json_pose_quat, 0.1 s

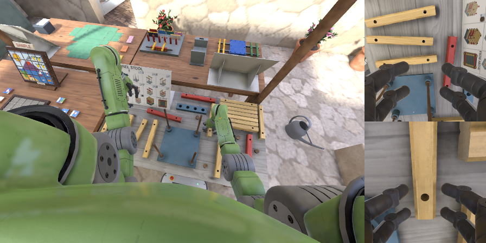R 483 -109 51, 0 0 -100, -2 -100 0, 42, tips 19 -29 146, 18 29 146, -18 29 147, -18 -29 147. L 442 366 332, 0 0 -100, 99 -11 0, 42, tips 18 29 147, 18 -29 147, -18 -29 146, -18 29 147. Base. Camera 92 13 910, 43 9 -90, 20 -98 0
{"right": {"position": [0.483, -0.109, 0.051], "rotation": [0.001, -1.000, 0.010, -0.002], "gripper": 0.042, "thumb": [0.019, -0.029, 0.146], "index": [0.018, 0.029, 0.146], "middle": [-0.018, 0.029, 0.147], "ring": [-0.018, -0.029, 0.147]}, "left": {"position": [0.442, 0.366, 0.332], "rotation": [0.001, 0.745, 0.668, 0.000], "gripper": 0.042, "thumb": [0.018, 0.029, 0.147], "index": [0.018, -0.029, 0.147], "middle": [-0.018, -0.029, 0.146], "ring": [-0.018, 0.029, 0.147]}, "base": [0.000, 0.000, 0.000]}

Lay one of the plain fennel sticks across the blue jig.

{"right": {"position": [0.483, -0.109, 0.031]}, "left": {"position": [0.444, 0.366, 0.332], "rotation": [0.001, 0.745, 0.667, 0.000], "thumb": [0.018, 0.028, 0.147]}}
